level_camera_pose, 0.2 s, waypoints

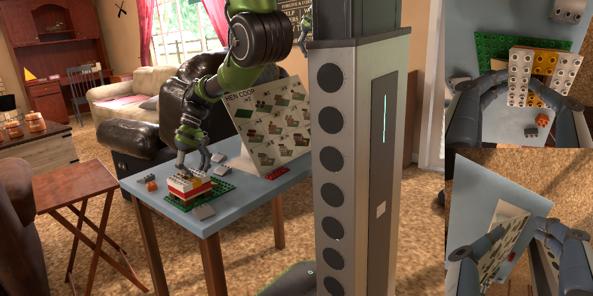R 357 120 1366, 0 100 0, 94 0 -33, 42, tips 0 -30 145, 12 30 146, -12 29 147. L -130 385 915, 3 100 4, -78 5 -62, 25, tips 0 21 144, 12 -21 146, -12 -21 146. Base. Camera 462, -4 33 94, 99 13 0
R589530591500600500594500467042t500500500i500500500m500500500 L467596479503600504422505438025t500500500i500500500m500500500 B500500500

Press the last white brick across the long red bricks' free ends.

R589530591500600500594500467043i500499501 L468597479503600504422505438010t500473488i500527488m500527488
